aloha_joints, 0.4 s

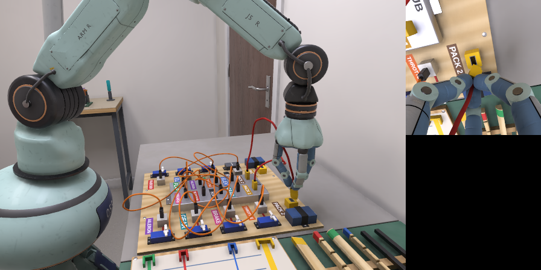R joints 20 33 89 4 50 22, 503 -182 78, 0 0 -100, 72 -69 -1, 3, tips 0 -10 148, 8 4 147, -8 5 147. Torso joints 270. Base. Camera 227 -670 367, 15 94 -31, 99 -17 -4
[0.341, 0.578, 1.558, 0.065, 0.877, 0.380, 0.02, 0.000, -0.010, 0.148, 0.008, 0.004, 0.147, -0.008, 0.005, 0.147, 0.270, 0.000, 0.000, 0.000]

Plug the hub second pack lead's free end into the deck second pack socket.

[0.355, 0.585, 1.543, 0.071, 0.893, -0.016, 0.00, 0.000, -0.008, 0.147, 0.007, 0.003, 0.147, -0.008, 0.004, 0.146, 0.270, 0.000, 0.000, 0.000]
